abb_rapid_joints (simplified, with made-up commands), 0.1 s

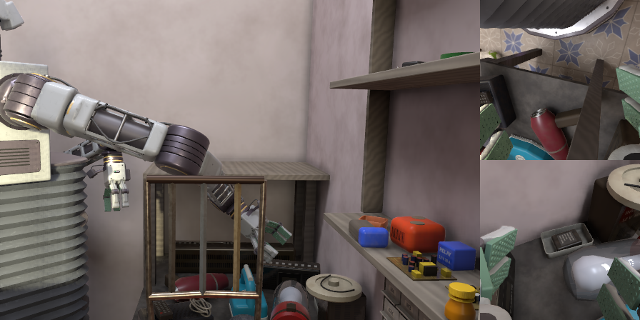R joints 65 51 -94 83 24 -82 -45, 657 -496 596, 35 -72 -60, -94 -23 -26, 94. L joints 37 22 -59 119 58 -99 59, 362 -56 680, -11 -29 -95, 28 91 -31, 112. Torso joints 145. Camera -339 -1264 1016, 72 68 -12, 69 -73 2
T_ROB_R: MoveAbsJ [65.3,51.0,-94.4,82.5,23.7,-82.1,-45.2], v10, fine, tool0;
T_ROB_R: g_MoveTo 93.9;
T_ROB_L: MoveAbsJ [36.5,22.2,-58.8,119.1,57.7,-99.2,58.9], v10, fine, tool0;
T_ROB_L: g_MoveTo 112.0;
Set_torso [145.3];

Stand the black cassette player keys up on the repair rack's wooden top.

T_ROB_R: MoveAbsJ [65.0,48.7,-95.6,81.3,22.2,-81.6,-47.4], v100, fine, tool0;
T_ROB_L: MoveAbsJ [36.5,22.2,-58.8,119.2,57.7,-99.2,58.9], v10, fine, tool0;
